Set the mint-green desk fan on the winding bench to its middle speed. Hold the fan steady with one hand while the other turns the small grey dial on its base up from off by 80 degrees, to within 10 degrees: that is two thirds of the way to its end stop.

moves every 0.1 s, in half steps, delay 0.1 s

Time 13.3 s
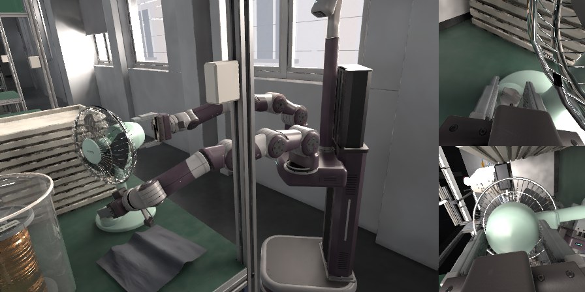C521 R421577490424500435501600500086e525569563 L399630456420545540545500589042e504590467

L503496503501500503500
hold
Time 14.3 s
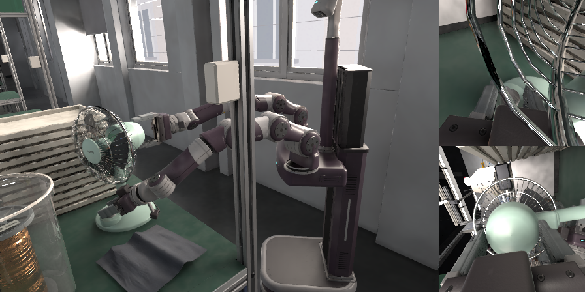C521 R421577490424500435500600500086e525570563 L398630455411544514516500599042e505575474

hold
hold
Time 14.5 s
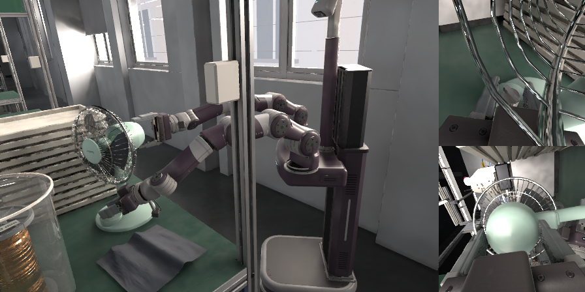C521 R421577490424500435500600500086e525570563 L398630455411544510511500599042e506573476

L504496501500500500477
hold
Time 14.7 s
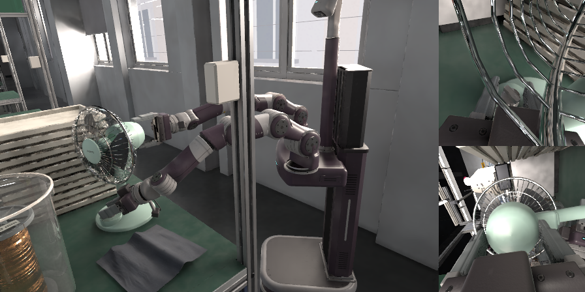C521 R421577490424500435500600500086e525570563 L398630455411544510511500599042e506573476

L502498501
hold
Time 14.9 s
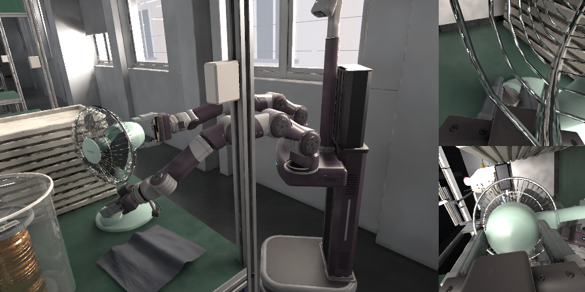C521 R421577490424500435500600500086e525570563 L398630455411544510511500599030e506573476

L503498499500502500500
L502498501500512500500
L501496503500524500500
